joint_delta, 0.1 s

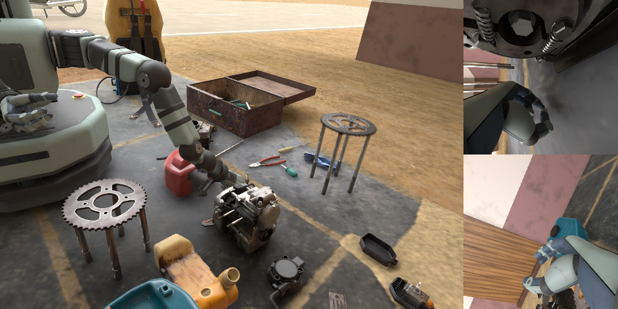R joints 60 7 90 121 -79 62 -64, 473 111 422, 48 83 29, 86 -37 -37, 34, tips 13 16 105, 19 63 105, 6 62 105, -9 34 55. L joints 89 32 3 63 37 1 5, 425 590 11, -40 24 -88, -57 -82 4, 0, tips 14 -31 90, 15 -47 92, 5 -37 56, -8 -34 51. Torso joints 17. Camera 1103 145 646, -73 46 -51, 50 86 6

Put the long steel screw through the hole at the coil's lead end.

R500500500500500500500499t500499500i500500500m500500500r500500499 L518503496516503503497501t500498499i500502499m500499499r500499499
